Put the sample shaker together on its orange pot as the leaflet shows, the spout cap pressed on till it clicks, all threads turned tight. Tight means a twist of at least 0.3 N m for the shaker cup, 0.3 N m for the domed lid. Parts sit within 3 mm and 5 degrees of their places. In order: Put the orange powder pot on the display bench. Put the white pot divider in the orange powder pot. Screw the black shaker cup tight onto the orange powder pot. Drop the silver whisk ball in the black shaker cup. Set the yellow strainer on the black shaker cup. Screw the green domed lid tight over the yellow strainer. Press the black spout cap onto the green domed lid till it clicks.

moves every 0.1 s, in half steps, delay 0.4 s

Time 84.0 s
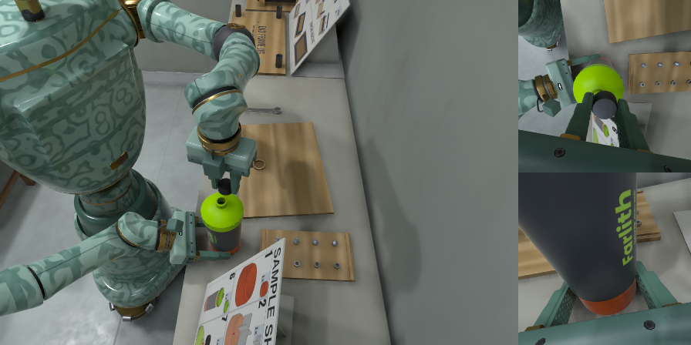C552 R482692346592537514515500401069e385641293 L482644347500600501595500469029e485609418

hold
hold
L500500502
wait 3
L498514500
L494526501
L496530500
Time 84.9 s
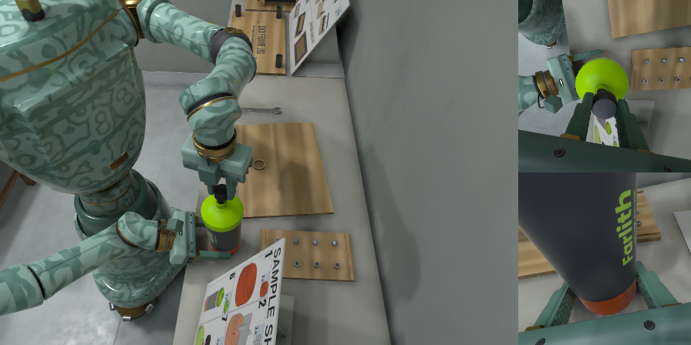C552 R482692346592537513515500401069e385641293 L481645346500600500595500469029e483611416

L496528500
L498526500
L498524500
L500520500
L500518500
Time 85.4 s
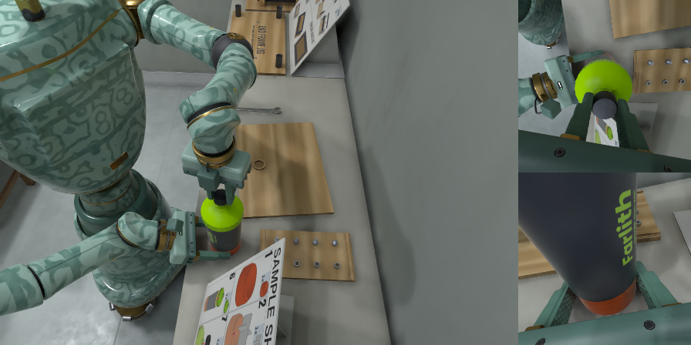C552 R482692346592537513515500401069e385641293 L480650346500600500595500469029e484614416

L500518502
hold
hold
L502510500
L502506500
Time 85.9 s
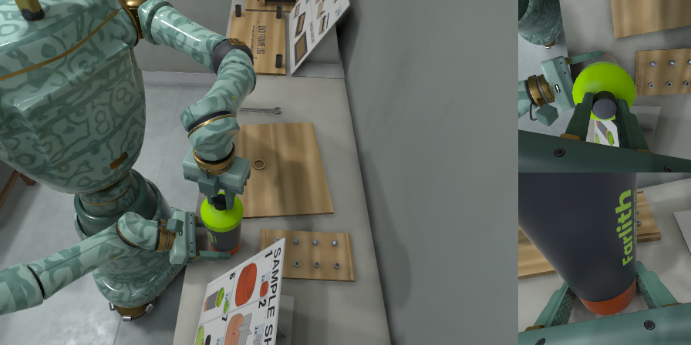C552 R482692346592537513515500401069e385641293 L480654346500600500595500469029e484617416

L502500500
L500494500
hold
hold
L500498500
R500502500500500502528 L500500500500500500521
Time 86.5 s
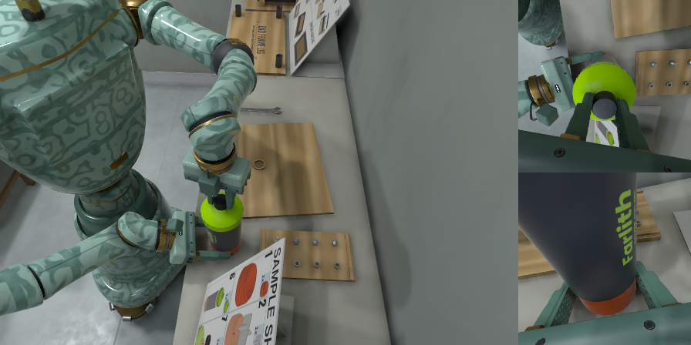C552 R482692346592537513515500401069e385641293 L480654346500600500595500469029e484617416

hold
hold
hold
R496498500 L498496502
R484494498 L498472502
R467488496 L497446506
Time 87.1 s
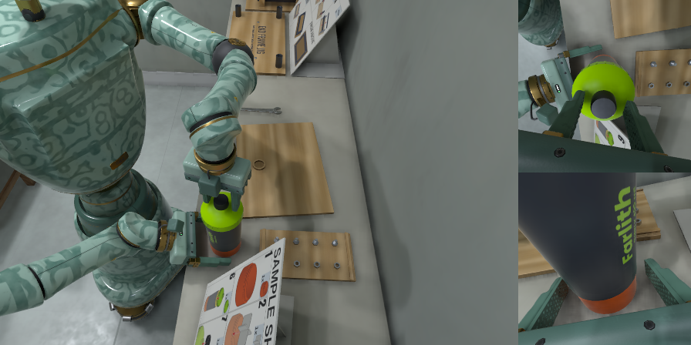C552 R483692346592538514515500401097e385641293 L480654346499600500595501469050e484617416

R443472493 L483436530
R424456491 L469444560
R424440489e432456472 L458458585
R434430490e437450475 L453472596
R451440494e452458483 L461484581
